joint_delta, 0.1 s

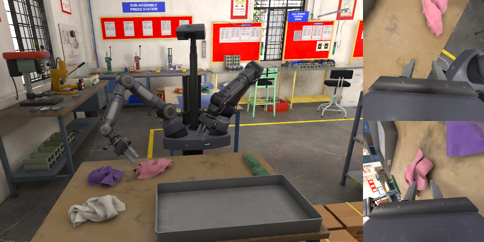R joints 58 31 8 98 33 62 -46, 398 -392 63, 36 68 -64, -30 -57 -77, 35. L joints 6 29 42 112 -21 45 -15, 377 -16 166, 0 -42 -91, -89 -42 20, 45. Torso joints 479. Base. Camera 1583 -213 665, -95 7 -32, 8 100 -3

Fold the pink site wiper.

R485519507516509460495500 B500500500
